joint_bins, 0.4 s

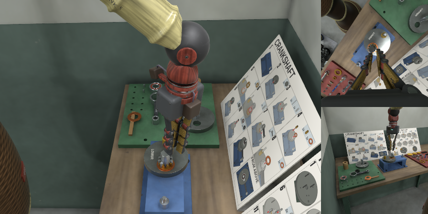R joints 20 23 29 82 3 53 45, 592 -192 164, -9 7 -99, 92 40 -5, 13. Torso joints 302. Camera 417 -713 743, 21 74 -64, 95 -31 -4

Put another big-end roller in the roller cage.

103 120 127 133 120 135 63 25 128
